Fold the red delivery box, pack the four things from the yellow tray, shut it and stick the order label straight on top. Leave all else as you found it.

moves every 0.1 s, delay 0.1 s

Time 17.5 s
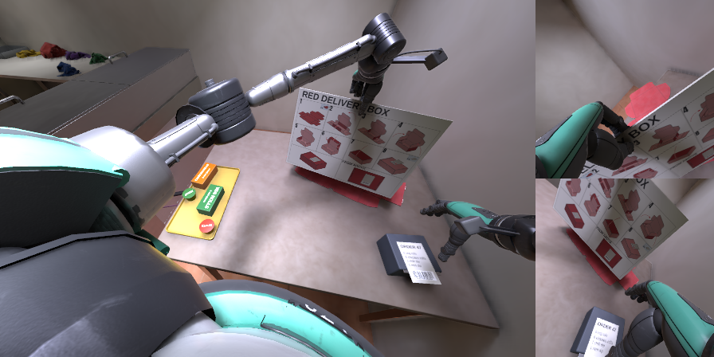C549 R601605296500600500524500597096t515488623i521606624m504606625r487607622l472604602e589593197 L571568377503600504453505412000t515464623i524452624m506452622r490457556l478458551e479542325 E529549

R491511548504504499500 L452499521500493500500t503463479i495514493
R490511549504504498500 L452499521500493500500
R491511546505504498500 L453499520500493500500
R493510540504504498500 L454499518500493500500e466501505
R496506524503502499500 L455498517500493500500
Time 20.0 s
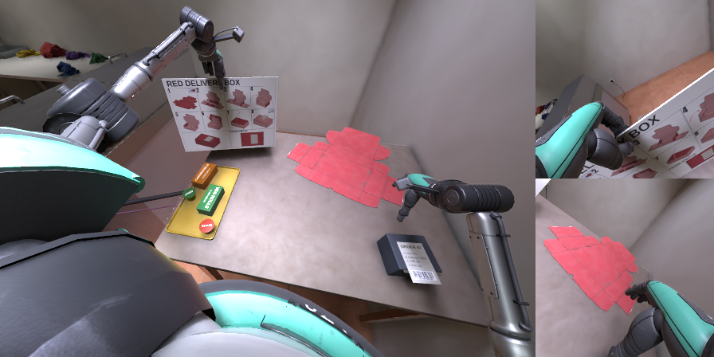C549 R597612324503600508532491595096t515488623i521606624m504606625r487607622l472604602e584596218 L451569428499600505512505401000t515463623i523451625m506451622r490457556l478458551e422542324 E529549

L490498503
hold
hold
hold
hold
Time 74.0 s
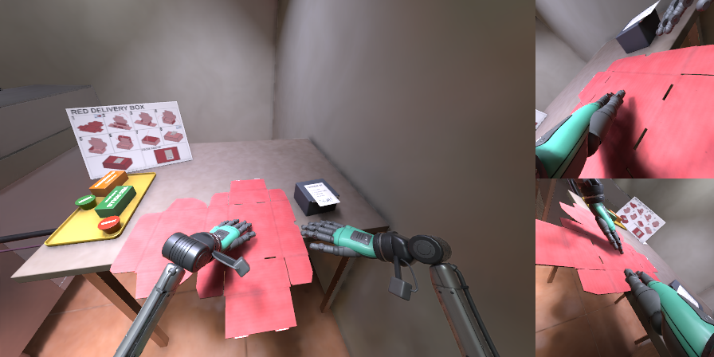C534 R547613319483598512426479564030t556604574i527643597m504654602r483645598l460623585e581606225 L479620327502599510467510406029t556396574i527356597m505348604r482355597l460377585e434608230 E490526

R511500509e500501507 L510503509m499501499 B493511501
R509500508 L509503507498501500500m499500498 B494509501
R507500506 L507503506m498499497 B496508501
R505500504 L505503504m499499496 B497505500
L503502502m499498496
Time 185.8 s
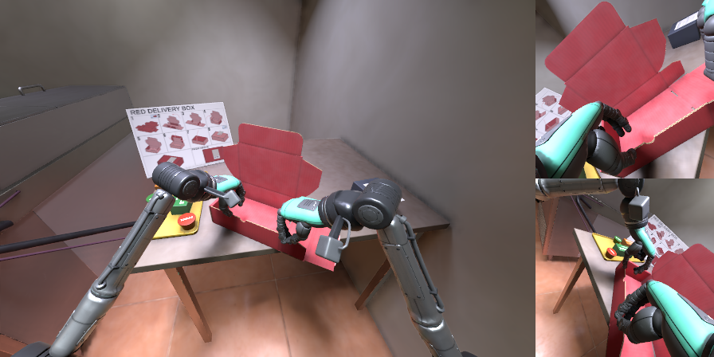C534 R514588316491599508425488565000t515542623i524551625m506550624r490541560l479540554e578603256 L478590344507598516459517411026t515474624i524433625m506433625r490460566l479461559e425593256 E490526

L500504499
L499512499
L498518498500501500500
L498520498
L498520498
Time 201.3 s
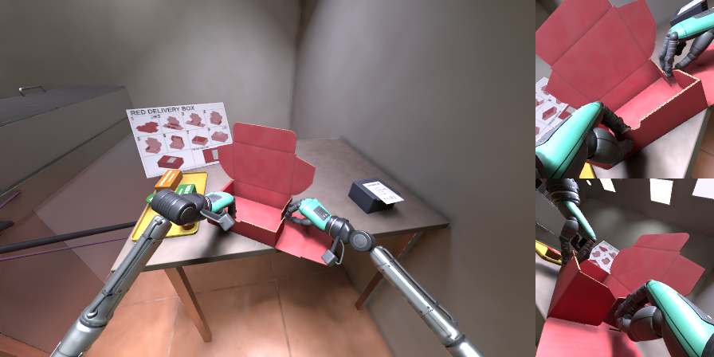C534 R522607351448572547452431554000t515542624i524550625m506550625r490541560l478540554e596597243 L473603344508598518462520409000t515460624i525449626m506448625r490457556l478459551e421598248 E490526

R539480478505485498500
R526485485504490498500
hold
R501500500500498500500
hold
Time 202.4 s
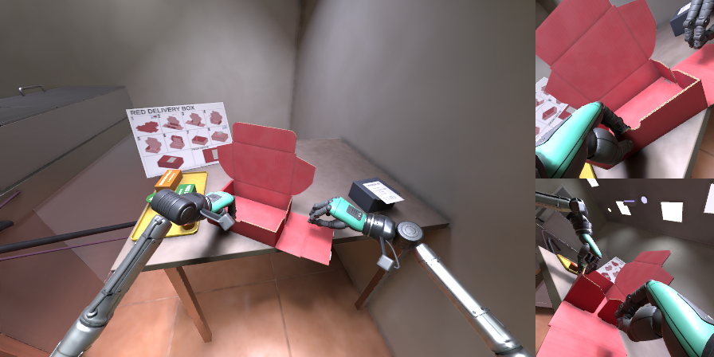C534 R536601343441571539441429539000t515542624i524550625m506550625r490541560l478540554e602593238 L474603343508598518462520409000t515460624i525449626m506448625r490457556l478459551e421598248 E490526

hold
hold
Re495505499
Re483514497
Re472521497
Re467522498
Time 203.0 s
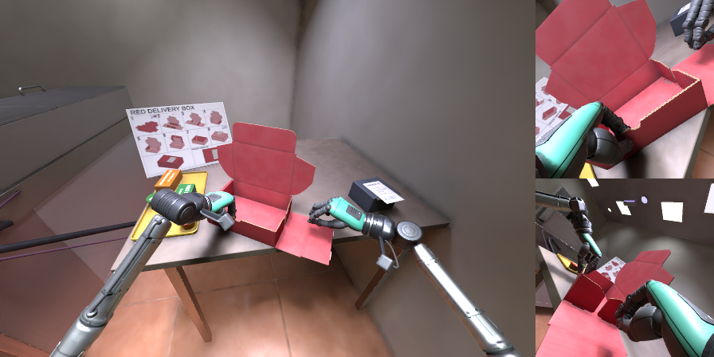C534 R536601343441570539441429539000t515542624i524550625m506550625r490541560l478540554e596598237 L474603343508598518462520409000t515460624i525449626m506448625r490457556l478459551e421598248 E490526

Re465521500
Re463519501
Re462517503
R499501501e468512503
Re483506502
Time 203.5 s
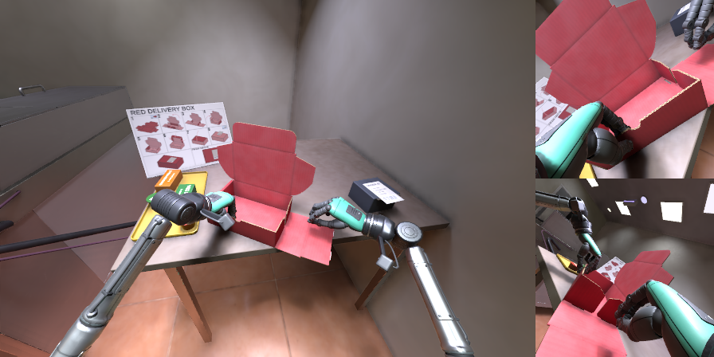C534 R536601343441570539441429539000t515542624i524550625m506550625r490541560l478540554e578607238 L474603343508598518462520409000t515460624i525449626m506448625r490457556l478459551e421598248 E490526

hold
hold
R511503489500498500500
R522506477500495501500t500496500i500505501m500506500r500500502l501500502
R529508471501494501500t500485501i501516502m500515501l501499503
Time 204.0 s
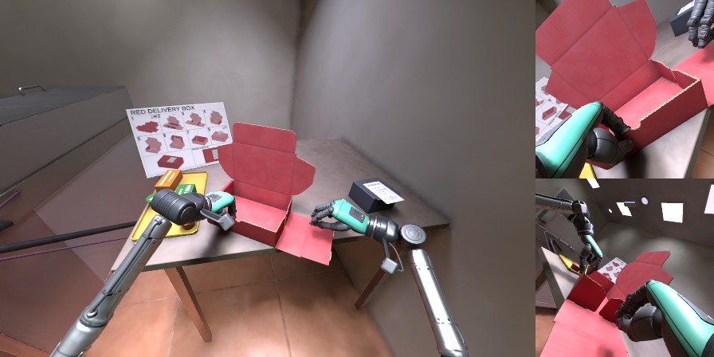C534 R540602338439570537440429537000t515541624i524551625m506551625r490541561l479540555e578607234 L474603343508598518462520409000t515460624i525449626m506448625r490457556l478459551e421598248 E490526

R529508471501494501500t500477501i500520501m500520501r500501503l501498503
R528508471500494501500t500480500i500518500m500521500r500500502l500499503
R528508471500493502500i499513499r500500502
R527509472500493502500
R526510474500494501500r500499501l500500501
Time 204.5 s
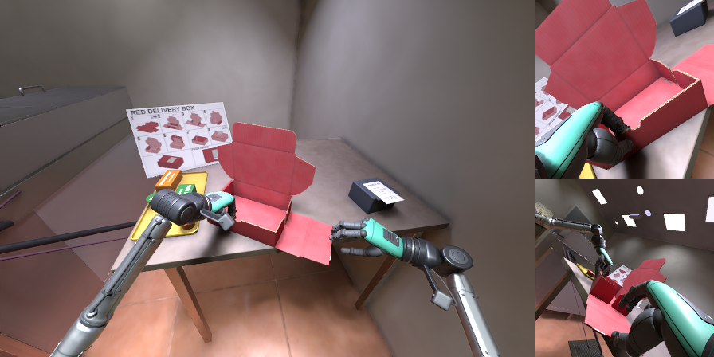C534 R555606322434568532439426529042t515518624i524575626m506576625r490541564l479539559e582605225 L474603343508598518462520409000t515460624i525449626m506448625r490457556l478459551e421598248 E490526

R521513479500495501500r500499501
R515517485500496501500
R507521492500497500500r500499501
R502524497r500500501
R498527500
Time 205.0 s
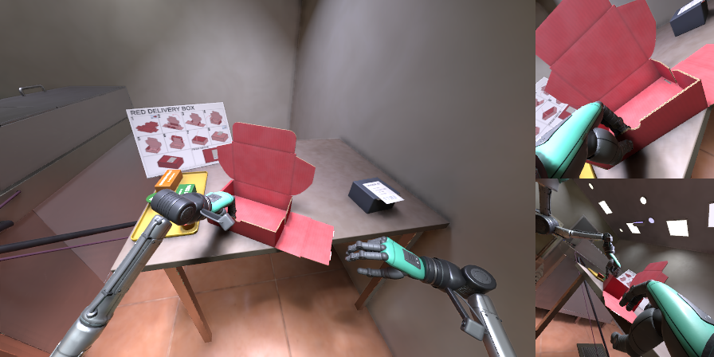C534 R561614314431567529438426525044t515517624i524576626m506576625r490540566l478539559e583605221 L474603344508598518462520409000t515460624i525449626m506448625r490457556l478459551e421598248 E490526

R497528502
R495525504
R492522505
R489516506
R486512507
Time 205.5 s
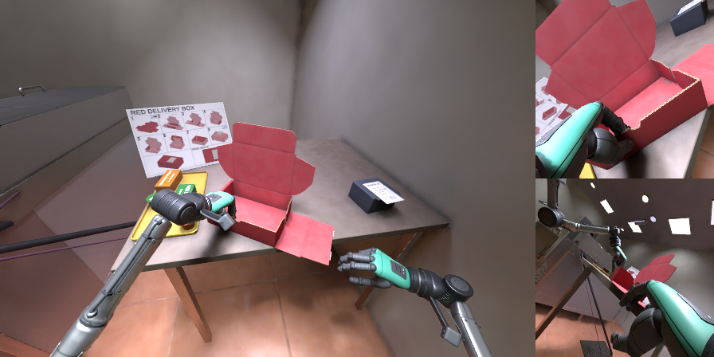C534 R558626316431567528438426525044t515517624i524576626m506576625r490540566l478539559e580606223 L474603343508598518462520409000t515460624i525449626m506448625r490457556l478459551e421598248 E490526

R483506508
R480502509
R479500510
R479500509
R486499507
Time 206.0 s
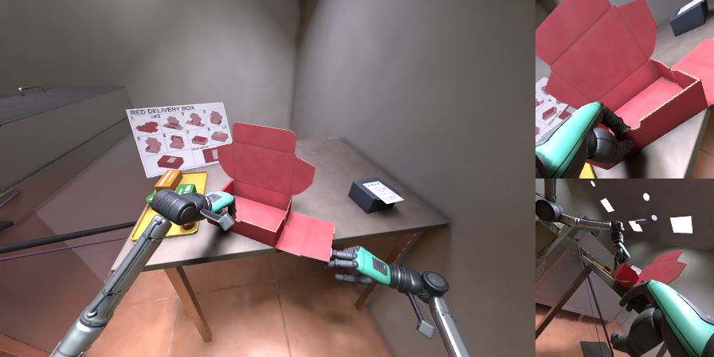C534 R549628319431567528438426525044t515517624i524576626m506576625r490540566l478539559e576607225 L473603344507598518463520409000t515460624i524449626m506448625r490457556l478459551e421598248 E490526

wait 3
Rm500501500
hold
R500500500
hold
hold
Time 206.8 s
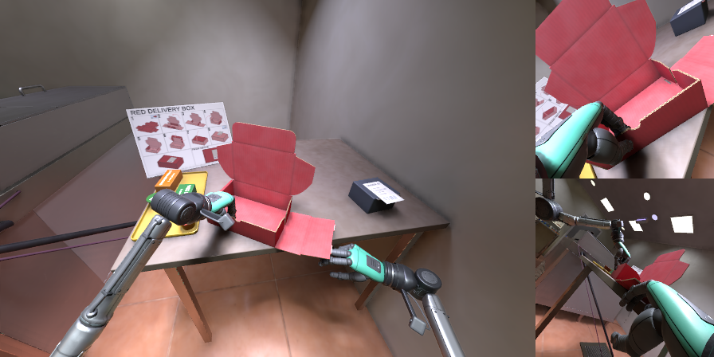C534 R547627320432567528438426525044t515517624i524576626m506576625r490540566l478539559e576608225 L473603343507598518463520409000t515460624i524449626m506448625r490457556l478459551e421598248 E490526

Rm501501500
hold
R499498502
R499489502
R500478504
R501472506m499500500
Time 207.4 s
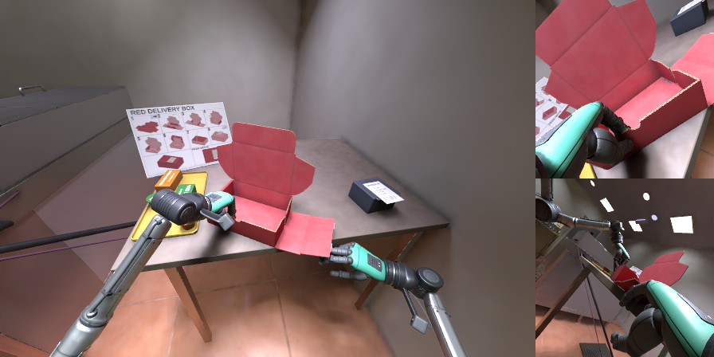C534 R547623320431567528438426525044t515517624i524576626m507577625r490540566l478539559e576607225 L473603343507598518463520409000t515460624i524449626m506448625r490457556l478459551e421598248 E490526

R501471508
R500472510
R498473510
R494474511
R491474511
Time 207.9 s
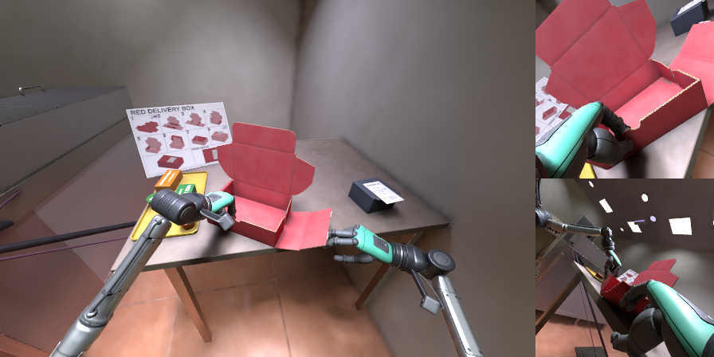C534 R547610324432567528438426525044t515517624i524576626m506576625r490540566l478539559e579607228 L473603344507598518463520409000t515460624i524449626m506448625r490457556l478459551e421598248 E490526

R488475511m500501501
R485477511
R482479511
R480480511
R479482511
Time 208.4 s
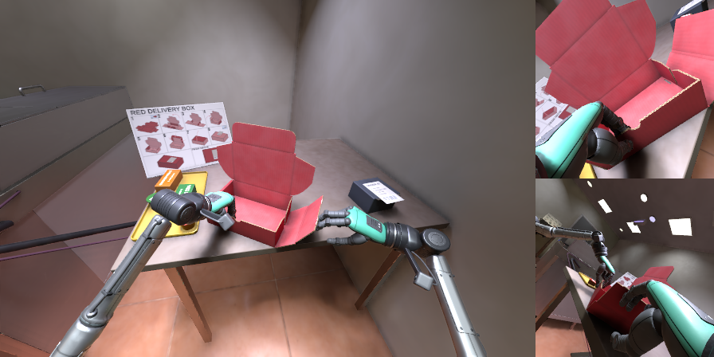C534 R539596329432567528438426525044t515517624i524576626m506576626r490540566l478539559e580607235 L473603344507598518463520409000t515460624i524449626m506448625r490457556l478459551e421598248 E490526

R478485512
R477488514
R477490515m500502499
R478493515
R480495513
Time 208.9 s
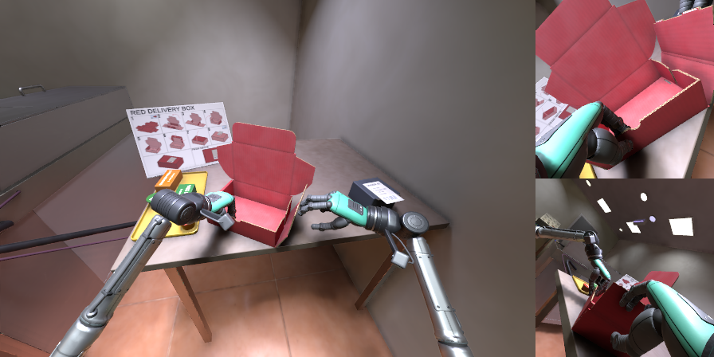C534 R528590336432567528438426525044t515517624i524576626m506576625r490540566l478539559e578607243 L473603344507598518463520409000t515460624i525449626m506448625r490457556l478459551e421598248 E490526

R481498511499500500500
R482499509
R483500508499500499500
R484501508m500499500
R485503508499500498500
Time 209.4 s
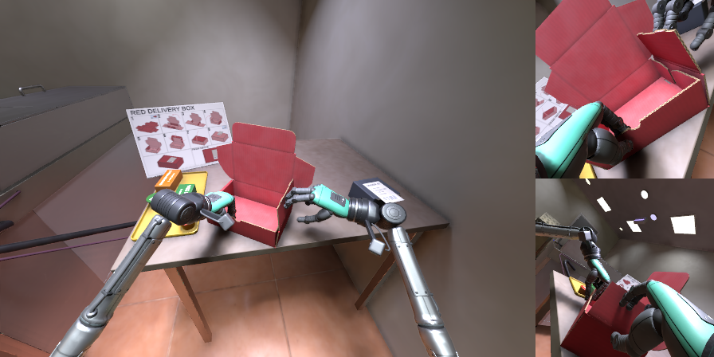C534 R519589340432568527437427526044t515517624i524576626m506577625r490540566l478539559e575607248 L473603344507598518463520409000t515460624i525449626m506448625r490457556l478459551e421598248 E490526

R486504507499500498500
R487505506499500497500i500501499
R487507506499501497500
R488508506499501497500
R489509506499500496500
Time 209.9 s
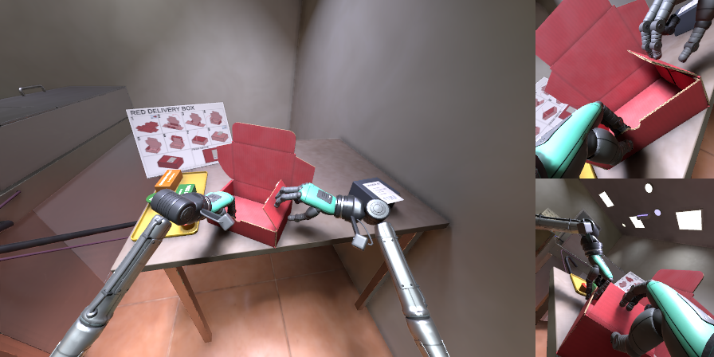C534 R513591342435571527434430527043t515517624i523575624m506576625r490540566l478539559e574606251 L473603344507598518463520409000t515460624i525449626m506448625r490457556l478459551e421598248 E490526

R491510505498500496500i500502501m500500501
R492510505498500495500
R494510504497500495500
R496510504497500494500i500499500
R498511504497500494500
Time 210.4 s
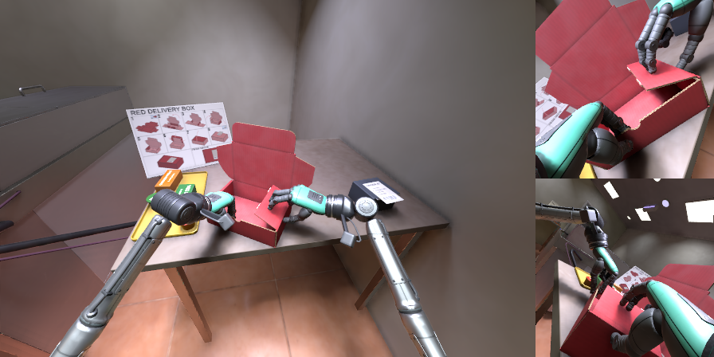C534 R510595343440577524429436529046t515517624i524577625m506577625r490540566l478539559e574606253 L473603344507598518463520409000t515460624i524449626m506448625r490457556l478459551e421598248 E490526

R500511503497500494500
R500508503498500495500m500498500
hold
Rt499501501m500496500
hold
